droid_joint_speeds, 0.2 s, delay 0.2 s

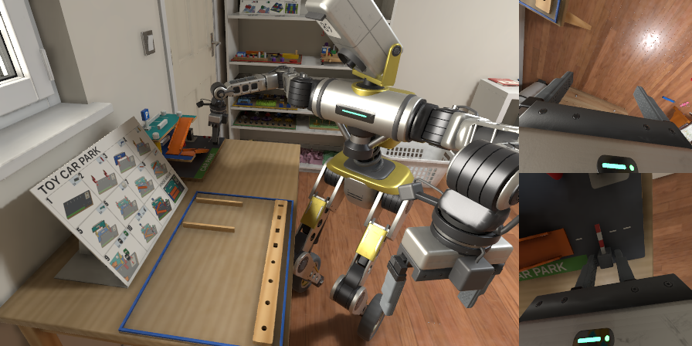R joints 96 136 -103 106 -100 77 28, 108 -619 49, 7 -10 -99, -82 -57 0, 33. L joints 109 46 -98 66 100 -101 68, 531 348 240, 0 0 -100, -75 66 0, 110. Torso joints 287. Base. Camera 901 355 613, -64 -57 -51, -67 74 2

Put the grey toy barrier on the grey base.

[-0.09, 0.01, 0.24, 0.06, 0.10, 0.15, 0.00, 0.70, 0.00, 0.00, 0.00, 0.00, 0.00, 0.00, 0.00, 0.00, 0.000, 0.000, 0.000, 0.00]
